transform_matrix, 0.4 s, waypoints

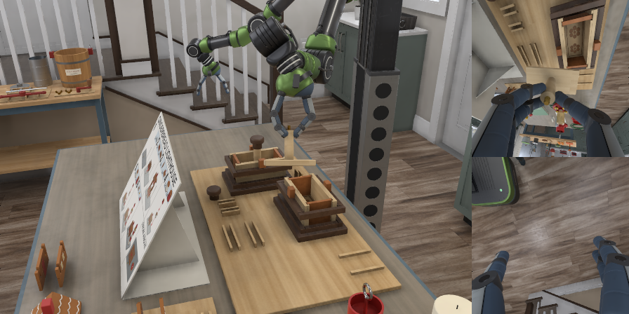R 569 -398 -15, 0 0 -100, 100 0 0, 126, tips 0 -75 146, 12 74 147, -12 74 147. L 339 813 265, 13 43 -89, -99 9 -10, 10, tips 0 13 143, 12 -15 146, -12 -14 145. Base. Camera 480 1823 699, -1 -90 -44, -100 2 -4
right matrix: 0.000 1.000 -0.003 0.569 1.000 0.000 -0.002 -0.398 -0.002 -0.003 -1.000 -0.015; gripper: 0.126; thumb: 0.000 -0.075 0.146; index: 0.012 0.074 0.147; middle: -0.012 0.074 0.147
left matrix: -0.041 -0.991 0.128 0.339 -0.898 0.093 0.430 0.813 -0.438 -0.097 -0.893 0.265; gripper: 0.010; thumb: 0.000 0.013 0.143; index: 0.012 -0.015 0.146; middle: -0.012 -0.014 0.145
base: 0.000 0.000 0.000

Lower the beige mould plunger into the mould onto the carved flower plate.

right matrix: 0.000 1.000 -0.003 0.569 1.000 0.000 -0.001 -0.398 -0.001 -0.003 -1.000 -0.015
left matrix: -0.673 -0.736 0.075 0.299 -0.725 0.676 0.133 0.782 -0.149 0.035 -0.988 0.239; gripper: 0.000; thumb: 0.000 -0.009 0.132; index: 0.012 0.008 0.135; middle: -0.012 0.007 0.135
